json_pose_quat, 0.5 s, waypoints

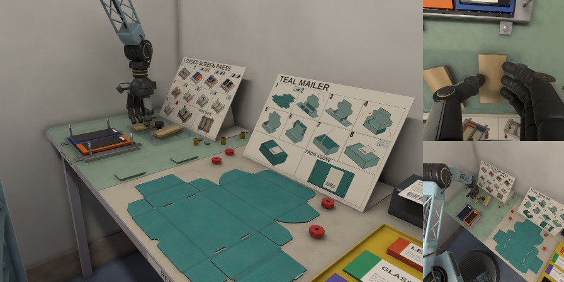R 661 -467 44, 1 0 -100, 94 35 1, 31, tips 0 -29 176, 30 26 178, 0 26 178, -30 26 178. Base. Camera -603 -370 435, 89 -28 -37, -29 -96 1
{"arm": {"position": [0.661, -0.467, 0.044], "rotation": [0.002, 0.569, 0.823, 0.002], "gripper": 0.031, "thumb": [0.000, -0.029, 0.176], "index": [0.030, 0.026, 0.178], "middle": [0.000, 0.026, 0.178], "ring": [-0.030, 0.026, 0.178]}, "base": [0.000, 0.000, 0.000]}

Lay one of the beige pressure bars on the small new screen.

{"arm": {"position": [0.653, -0.461, 0.078], "rotation": [0.002, 0.568, 0.823, 0.001], "gripper": 0.016, "thumb": [0.000, -0.019, 0.172], "index": [0.030, 0.018, 0.177], "middle": [0.000, 0.021, 0.177], "ring": [-0.030, 0.021, 0.176]}}
